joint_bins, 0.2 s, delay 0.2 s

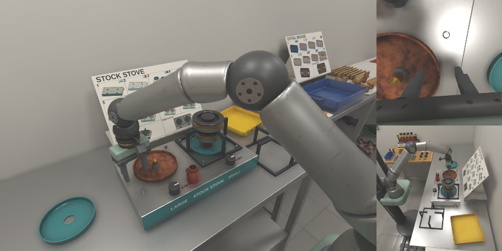R joints -30 42 -2 76 1 63 19, 577 303 99, -1 0 -100, -17 99 0, 57. Torso joints 495. Camera 63 417 569, 73 -46 -51, -54 -84 -2

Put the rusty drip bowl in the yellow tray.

128 128 128 128 128 128 128 132 128
